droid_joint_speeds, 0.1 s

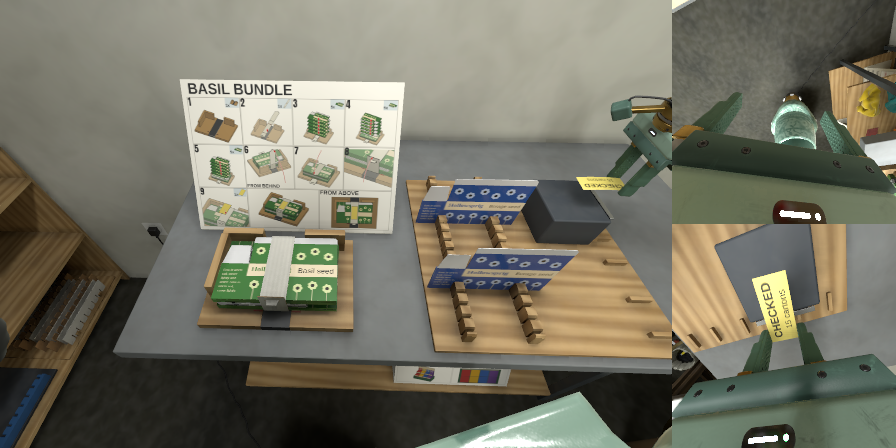R joints 113 76 -123 59 -105 93 -116, 420 -658 138, 1 0 -100, 94 -35 1, 36. L joints 66 8 78 95 61 142 70, 310 585 102, -6 -5 -100, 67 -74 0, 110. Torso joints 356. Base. Head -15 50. Camera 134 -20 538, 62 -17 -77, -26 -97 0

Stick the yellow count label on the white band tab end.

[0.46, 0.33, 0.14, 1.16, -0.61, 0.51, 1.25, 0.71, 0.00, 0.00, 0.00, 0.00, 0.00, 0.00, 0.00, 0.00, 0.000, 0.000, 0.000, 0.00, 0.00, 0.00]
